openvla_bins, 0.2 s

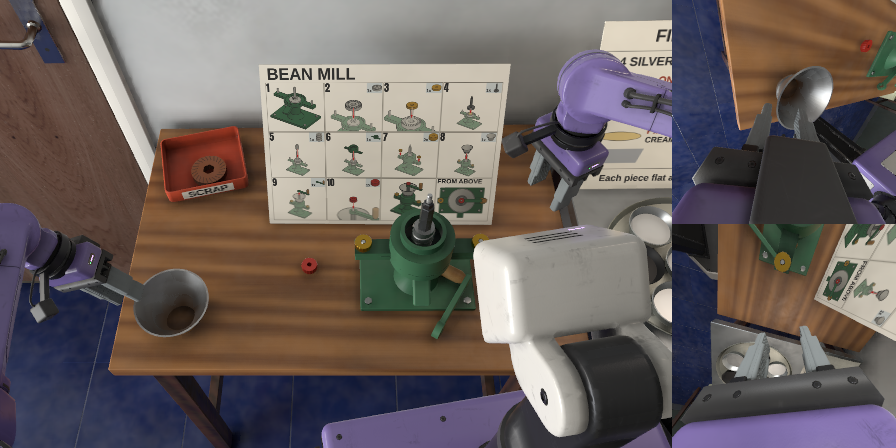R 320 -53 912, 4 55 84, -45 -74 50, 44. L -340 111 980, 51 47 72, 85 -20 -48, 35. Base. Camera 979, -3 -54 -84

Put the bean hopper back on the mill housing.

128 128 128 128 128 128 119 127 129 129 126 127 127 94 128 128 128
